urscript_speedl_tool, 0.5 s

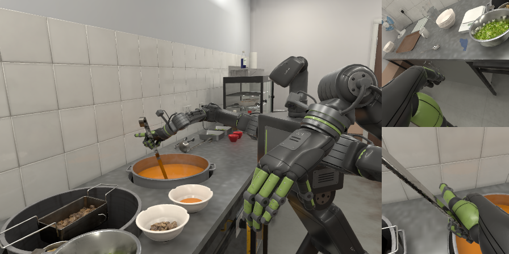R -230 324 1149, -57 75 -33, -56 -6 82, 0, tips 63 97 79, 22 35 63, 5 36 69, -11 37 75, -30 42 45. L 141 221 396, 0 100 0, 95 0 31, 96, tips 15 12 123, 21 -106 124, 4 -106 125, -13 -107 122, -28 -104 102. Camera 510, -1 19 98, 100 3 0

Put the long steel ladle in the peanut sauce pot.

speedl(in_tool([-0.061, -0.038, 0.127, 0.00, 0.01, 0.00]), a=5) # right
rq_move(255) # right
set_thumb([0.000, 0.000, 0.000]) # right
set_index([0.000, 0.000, 0.000]) # right
set_middle([0.000, 0.000, 0.000]) # right
set_ring([0.000, 0.000, 0.000]) # right
set_little([0.000, 0.000, 0.000]) # right
speedl(in_tool([0.001, -0.001, 0.000, 0.00, 0.00, 0.00]), a=5) # left
rq_move(0) # left
set_thumb([0.000, 0.000, 0.000]) # left
set_index([0.000, 0.000, 0.000]) # left
set_middle([0.000, 0.000, 0.000]) # left
set_ring([0.000, 0.000, 0.000]) # left
set_little([0.000, 0.000, 0.000]) # left
